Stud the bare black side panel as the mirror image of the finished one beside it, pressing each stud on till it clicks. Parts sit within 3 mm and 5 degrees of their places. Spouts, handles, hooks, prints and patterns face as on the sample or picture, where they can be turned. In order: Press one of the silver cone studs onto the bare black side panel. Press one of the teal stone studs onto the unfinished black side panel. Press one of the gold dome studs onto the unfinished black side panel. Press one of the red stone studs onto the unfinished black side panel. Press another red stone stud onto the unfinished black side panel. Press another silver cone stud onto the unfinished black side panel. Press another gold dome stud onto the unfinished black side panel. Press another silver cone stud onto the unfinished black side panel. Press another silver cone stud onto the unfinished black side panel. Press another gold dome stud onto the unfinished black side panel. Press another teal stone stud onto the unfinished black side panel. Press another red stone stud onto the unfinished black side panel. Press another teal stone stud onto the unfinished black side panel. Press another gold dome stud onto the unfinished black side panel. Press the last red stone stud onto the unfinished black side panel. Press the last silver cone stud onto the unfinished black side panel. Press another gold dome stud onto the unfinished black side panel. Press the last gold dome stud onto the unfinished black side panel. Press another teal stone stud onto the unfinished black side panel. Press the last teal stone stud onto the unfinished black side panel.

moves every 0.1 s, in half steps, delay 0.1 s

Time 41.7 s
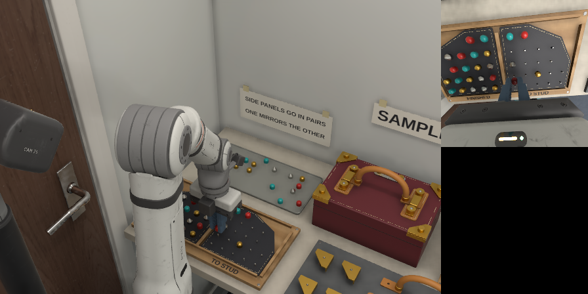C540 R486749469500600500584500445012e469625404

hold
R500512503
R501526504
R500530503
R500526500
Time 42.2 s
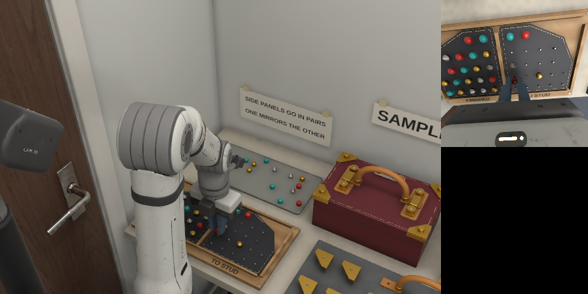C540 R486751469500600500584500445012e469626406

R500528500
R501528502
R500514500
R500506500
